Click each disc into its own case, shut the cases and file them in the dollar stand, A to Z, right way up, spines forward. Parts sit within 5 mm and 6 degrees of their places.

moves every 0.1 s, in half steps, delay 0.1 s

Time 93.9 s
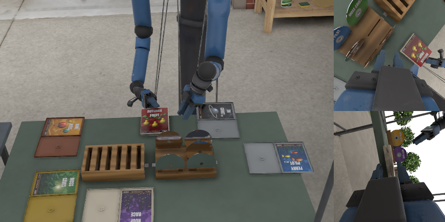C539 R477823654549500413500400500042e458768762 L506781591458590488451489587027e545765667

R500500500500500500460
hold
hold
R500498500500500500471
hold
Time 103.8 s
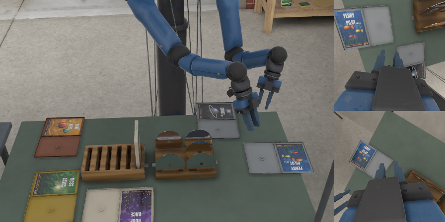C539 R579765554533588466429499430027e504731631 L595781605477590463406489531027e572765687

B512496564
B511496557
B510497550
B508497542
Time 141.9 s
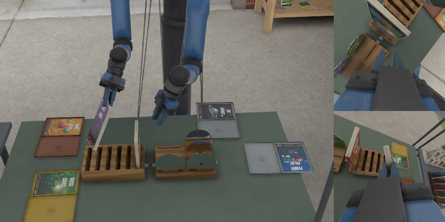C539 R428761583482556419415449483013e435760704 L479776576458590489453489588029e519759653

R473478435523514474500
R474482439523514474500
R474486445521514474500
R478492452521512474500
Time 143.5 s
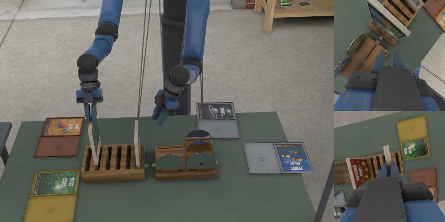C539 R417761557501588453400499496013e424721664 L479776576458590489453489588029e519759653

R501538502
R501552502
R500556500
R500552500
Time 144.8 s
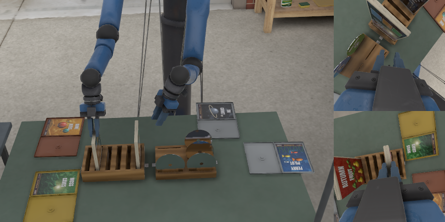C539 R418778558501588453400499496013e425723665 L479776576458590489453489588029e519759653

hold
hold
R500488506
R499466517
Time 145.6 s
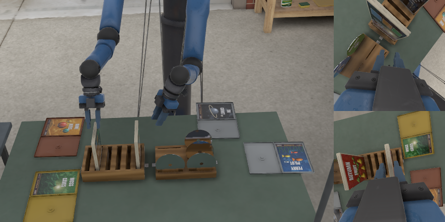C539 R417768561501588452400499496027e425728668 L479776576458590489453489588029e519759653

hold
hold
hold
B501499502
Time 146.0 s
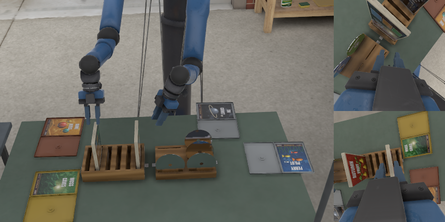C539 R418765562501588453400499496027e425728668 L479776576458590489453489588029e519759653

B502496509
B504491518
B506487527
B508482536
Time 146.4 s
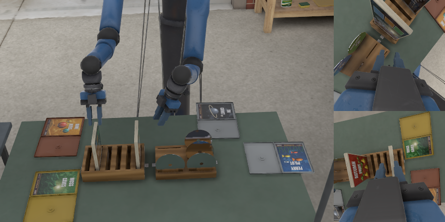C539 R421765560503588453400499493027e425728666 L481776576458590487451489586029e519759654

B510478545
B512475552
B514472559
B515469565
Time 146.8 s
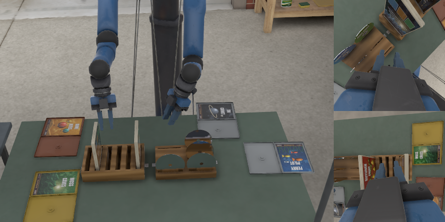C539 R434765553509588453402499480027e424728659 L492776577460590482440489579029e520759658

B516467570
B518465575
B519463577
B519462579
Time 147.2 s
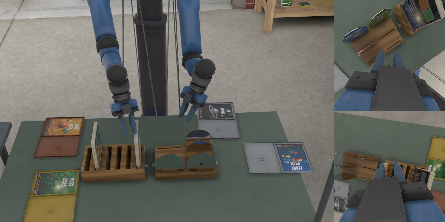C539 R458765545519588456409499460027e426728646 L510776581465590474424489565029e520759666

B519462580
B519463580
B519463579
B518464576
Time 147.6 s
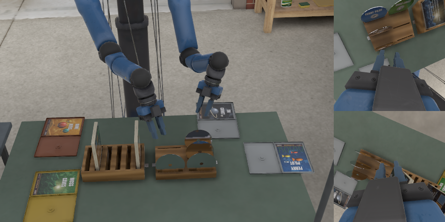C539 R487765542529588462421499439027e432728633 L529776590472590466411489544029e517759675

B517466573
B516468568
B515470562
B513474555
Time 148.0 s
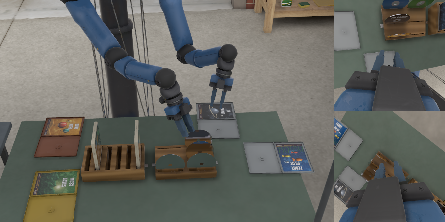C539 R514765546536588470437499422027e439728622 L544776602481590461403489523029e513759682

B511478548
B509481540
B507484531
B504489523
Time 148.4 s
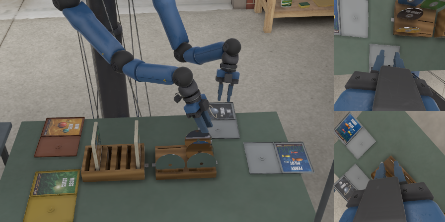C539 R531765552541588475449499414027e446728616 L552776611487590459401489508029e510759686

B502494513
hold
hold
hold
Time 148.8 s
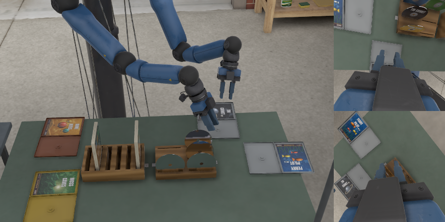C539 R536765554542588477453499412027e448728614 L554776614489590458401489504029e509759688

hold
hold
hold
R468512479506516500500
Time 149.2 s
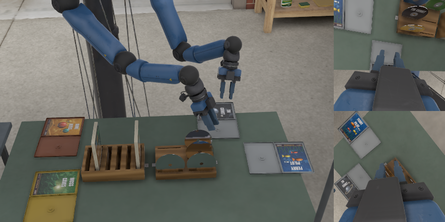C539 R536765555542588477453499412027e448728615 L554776615489590458401489504029e509759688

R435524461510530501500
R424528453511536502500
R422528455513536501500
R421526456513536501500
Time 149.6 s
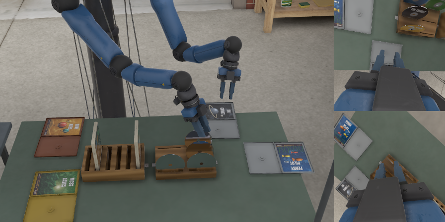C539 R525770548537590475438504422027e443732612 L554776615488590458401489504029e509759688

R421526459511536502500
R421526462510536501500
R419526462510538501500
R417526464511538502500
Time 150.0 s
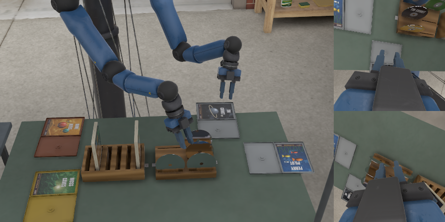C539 R507775539529592474419510442027e435737610 L554776615489590458401489504029e509759688

R417524464511536499497
R416526465511536499497
R416524468510536501500
R416522471510536501500
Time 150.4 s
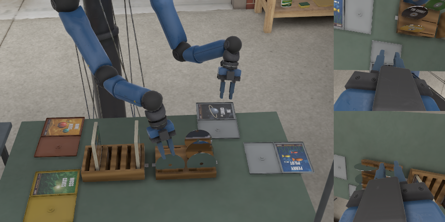C539 R489781530522594475406514469027e427740607 L554776615489590458401489504029e509759688

R414522474510536501500
R412522475510536501500
R412522475510536501500
R411522477510538501500
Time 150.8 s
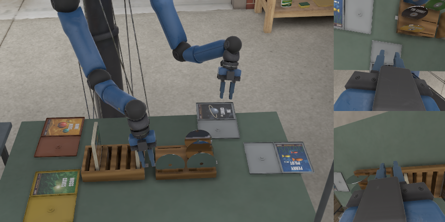C539 R470786524515596478401515497024e420743605 L554776615489590458401489504029e509759688

R411520480510538501500
R411518482508536500500
R410518484508536500500
R407520487508536500500
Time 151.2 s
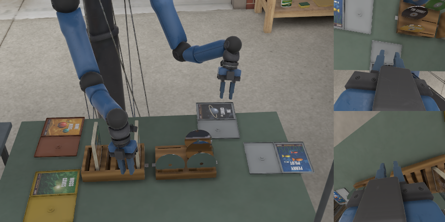C539 R450791520510598481404514526024e412745603 L554776614489590458401489504029e509759688

R407520490510538501500
R409520491508538500500
R410520492507536501500
R409522497507536501500
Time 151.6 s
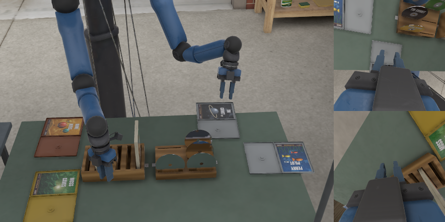C539 R430796517506599486416512553024e404746601 L554776615489590458401489504029e509759688

R408522501507538501500
R408524504507538501500
R411524504506536500500
R412524505506536500500
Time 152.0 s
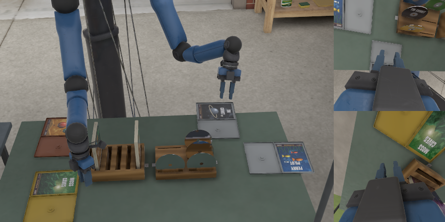C539 R410801517502600491434508575024e396748601 L554776615489590458401489504029e509759688

R415524508506538500500
R418526510506538500500
R420530512506538500500
R427532513506538500500
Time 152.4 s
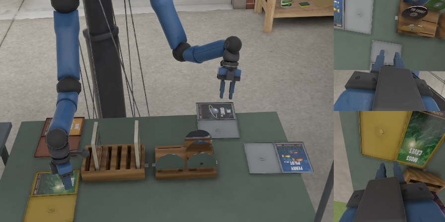C539 R391806518500600495458505591024e388748601 L554776615489590458401489504029e509759688

R434536514506538500500
R447542514506536500500
R460542512503532500500
R478526507501520501500
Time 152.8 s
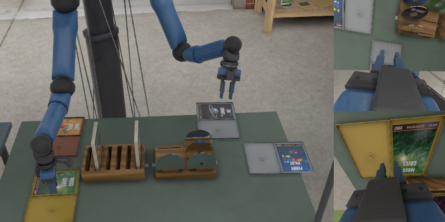C539 R377815521500600499486501599024e382748601 L554776615489590458401489504029e509759688

hold
hold
hold
R501512501
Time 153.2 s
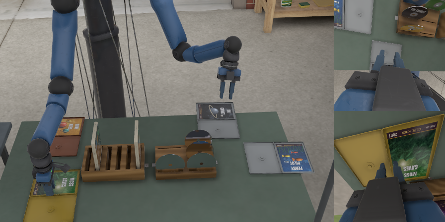C539 R374818522500600500495500600024e381748601 L554776615489590458401489504029e509759688

R504526501499500499500
R504530501
R503524500
R500512500
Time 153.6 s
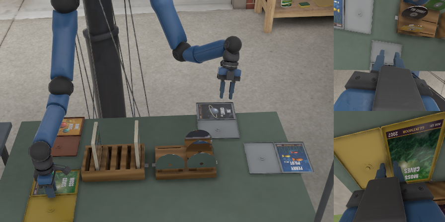C539 R374823522500600500495500600024e381748601 L554776615489590458401489504029e509759688

hold
R500500500
R500500500500500500476
hold
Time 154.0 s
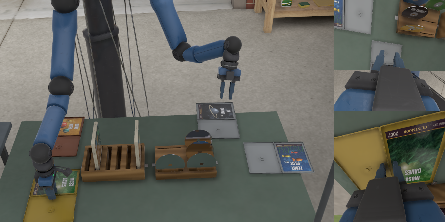C539 R375825522500600499495501600024e381747600 L554776615489590458401489504029e509759688

hold
hold
hold
hold
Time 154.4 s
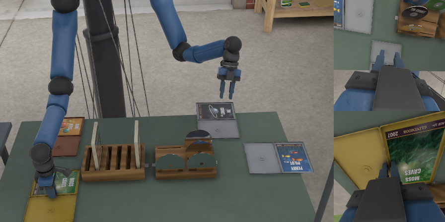C539 R375825522500600499495501600006e381747600 L554776615489590458401489504029e509759688

R500496500
R499476501500496500500
R497454503500490500500
R496448510497480500500
